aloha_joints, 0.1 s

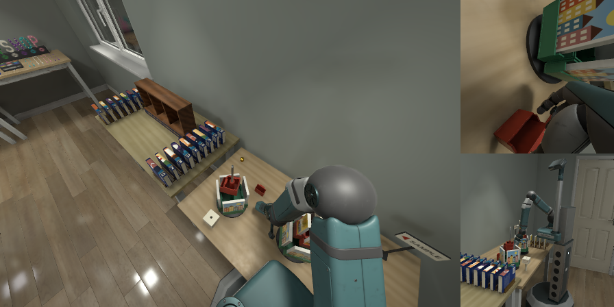R joints -57 44 130 -25 -59, 309 352 60, 51 -16 -84, -22 92 -31, 54, tips 15 -1 125, 15 94 126, 6 43 74. Torso joints 646. Base. Head 55 50. Camera -15 236 873, 37 52 -77, 81 -58 0
[-1.003, 0.773, 2.264, -0.431, -1.031, 0.56, 0.015, -0.001, 0.125, 0.015, 0.094, 0.126, 0.006, 0.043, 0.074, 0.646, 0.000, 0.000, 0.000, 0.952, 0.878]

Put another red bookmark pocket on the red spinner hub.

[-1.004, 0.838, 2.240, -0.473, -1.031, 0.56, 0.015, -0.001, 0.125, 0.015, 0.094, 0.126, 0.006, 0.043, 0.073, 0.646, 0.000, 0.000, 0.000, 0.952, 0.878]
